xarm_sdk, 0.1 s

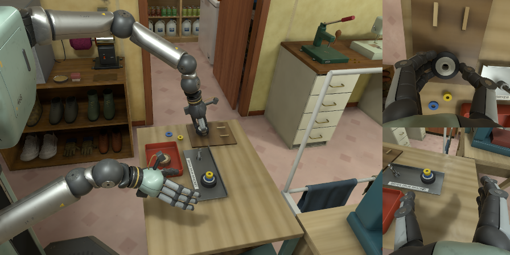R 524 -144 124, 88 7 -47, 17 -97 17, 126, tips 0 -76 145, 23 74 147, 0 74 147, -23 74 147. L 690 228 43, 27 0 -96, -2 -100 0, 52, tips 0 33 144, 23 -27 146, 0 -36 147, -23 -28 146. Base. Camera 397 -691 769, 20 77 -60, 97 -22 4
right.set_servo_cartesian([524.5, -144.2, 123.6, 159.5, -60.1, 27.7])
right.set_gripper_position(850)
right.move_thumb(0.0, -75.8, 144.8)
right.move_index(23.0, 73.7, 146.7)
right.move_middle(0.0, 73.7, 146.7)
right.move_ring(-23.0, 73.7, 146.7)
left.set_servo_cartesian([689.5, 228.2, 42.5, -179.8, -15.7, -1.0])
left.set_gripper_position(347)
left.move_thumb(0.0, 33.5, 144.3)
left.move_index(23.0, -27.3, 146.2)
left.move_middle(0.0, -35.7, 146.9)
left.move_ring(-23.0, -28.2, 146.2)
base.move(0.0, 0.0, 0.0)

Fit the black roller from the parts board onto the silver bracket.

right.set_servo_cartesian([524.3, -144.1, 123.7, 159.6, -60.2, 27.7])
right.move_thumb(0.0, -75.4, 144.9)
right.move_index(23.0, 73.6, 146.8)
right.move_middle(0.0, 73.6, 146.8)
right.move_ring(-23.0, 73.6, 146.8)
left.set_servo_cartesian([682.9, 209.6, 66.5, -179.8, -15.6, -1.0])
left.set_gripper_position(246)
left.move_thumb(0.0, 10.5, 138.3)
left.move_index(23.0, -16.8, 144.1)
left.move_middle(0.0, -15.2, 142.8)
left.move_ring(-23.0, -17.2, 144.1)
base.move(0.1, 0.0, 0.0)
